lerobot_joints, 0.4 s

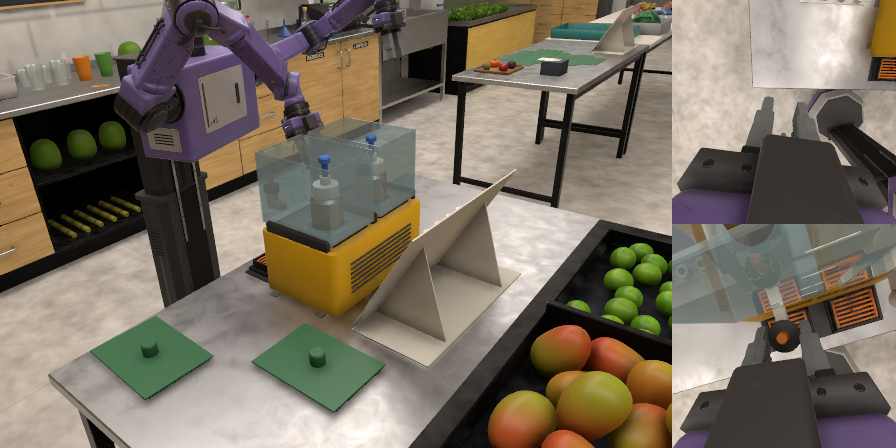R joints 142 3 54 121 -59 -69 143, 416 -26 230, 45 -19 -87, -39 -92 0, 36. L joints 132 79 78 97 -31 -128 42, 474 429 427, 27 -12 -96, -40 -92 0, 26. Torso joints 736. Base. Camera 1039 -1213 718, -39 80 -45, 91 42 -4
{"right_j1.pos": 142.5, "right_j2.pos": 3.2, "right_j3.pos": 53.6, "right_j4.pos": 120.7, "right_j5.pos": -59.3, "right_j6.pos": -69.4, "right_j7.pos": 143.2, "right_grip.pos": 39, "left_j1.pos": 132.5, "left_j2.pos": 78.9, "left_j3.pos": 78.5, "left_j4.pos": 96.5, "left_j5.pos": -31.1, "left_j6.pos": -127.6, "left_j7.pos": 42.1, "left_grip.pos": 27, "t1.pos": 735.7, "forward.pos": 0.0, "left.pos": 0.0, "turn_left.pos": 0.0}

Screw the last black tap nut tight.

{"right_j1.pos": 143.8, "right_j2.pos": -8.8, "right_j3.pos": 50.2, "right_j4.pos": 107.3, "right_j5.pos": -34.8, "right_j6.pos": -79.0, "right_j7.pos": 162.4, "right_grip.pos": 0, "left_j1.pos": 132.6, "left_j2.pos": 78.9, "left_j3.pos": 78.5, "left_j4.pos": 96.7, "left_j5.pos": -31.0, "left_j6.pos": -127.6, "left_j7.pos": 42.3, "left_grip.pos": 27, "t1.pos": 735.9, "forward.pos": 0.0, "left.pos": 0.0, "turn_left.pos": 0.0}
